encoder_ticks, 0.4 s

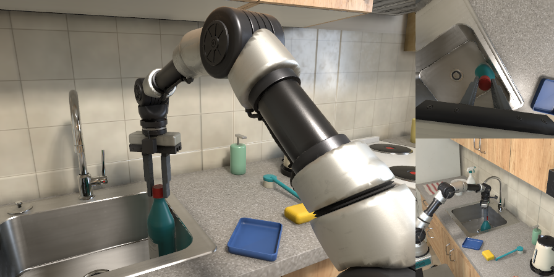R joints -7 40 3 69 -3 71 49, 618 86 83, 2 -1 -100, -63 -78 0, 35. Torso joints 157. Camera -97 255 392, 89 -40 -22, -41 -91 -2
1973,2498,2083,2834,2017,2850,2606,35,157

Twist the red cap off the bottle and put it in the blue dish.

2053,2515,2222,2823,1928,2870,1984,0,157
